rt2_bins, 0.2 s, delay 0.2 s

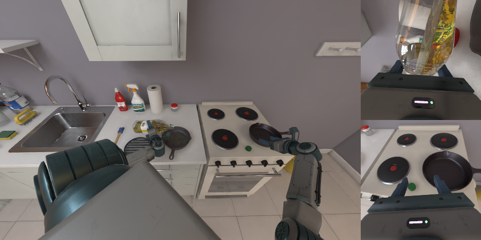R 814 21 133, 44 69 -57, 84 -54 0, 69. L 407 628 112, 38 92 -8, 8 -11 -99, 75. Head 44 42. Camera 115 62 726, 53 51 -67, 69 -72 0

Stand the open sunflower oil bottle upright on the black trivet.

0 128 128 128 128 128 128 94 131 124 136 111 116 129 94 128 128
